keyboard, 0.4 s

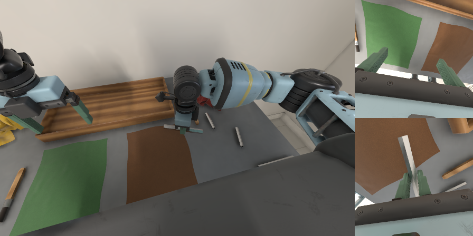R 23 426 286, -1 100 0, 16 0 99, 17. L -295 280 204, 0 100 0, 97 0 25, 110. Base. Head -14 52. Camera 500, 0 78 62, 100 0 0

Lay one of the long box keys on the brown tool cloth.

R> a58 f1 s28 q14 x4
